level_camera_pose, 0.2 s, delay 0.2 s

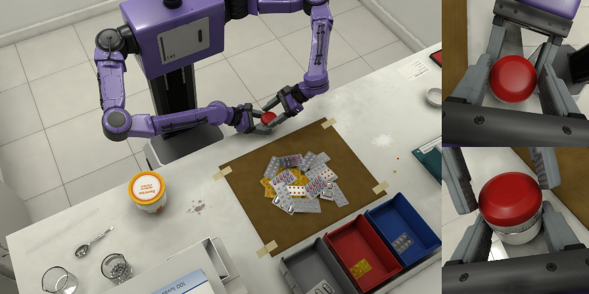R 170 1164 785, 88 46 10, 11 0 -99, 61. L 177 1117 786, -69 70 -18, -26 0 97, 61. Camera 1181, 0 86 51, 100 0 0
R542791446588546510511500401061 L544779446431570482474500597061

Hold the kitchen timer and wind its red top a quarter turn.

R542791446588546510512500401051 L544779446430571507510500599051
